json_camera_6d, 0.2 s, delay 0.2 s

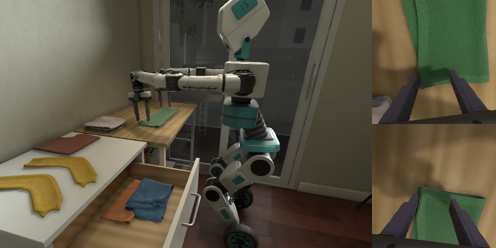R -164 -148 1468, 7 95 32, 97 1 -25, 60. L -264 -31 1132, 6 95 31, 97 2 -26, 60. Base. Camera 1163, 3 -94 -34
{"right": {"position": [-0.164, -0.148, 1.468], "rotation": [0.241, -0.324, 0.915, 0.968, 0.011, -0.251], "gripper": 0.060}, "left": {"position": [-0.264, -0.031, 1.132], "rotation": [0.248, -0.318, 0.915, 0.967, 0.019, -0.255], "gripper": 0.060}, "base": [0.000, 0.000, 0.000]}

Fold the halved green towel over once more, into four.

{"right": {"position": [-0.164, -0.149, 1.467], "rotation": [0.241, -0.324, 0.915, 0.968, 0.011, -0.251], "gripper": 0.075}, "left": {"position": [-0.264, -0.032, 1.131], "rotation": [0.248, -0.318, 0.915, 0.967, 0.018, -0.255], "gripper": 0.075}, "base": [0.000, 0.000, 0.000]}
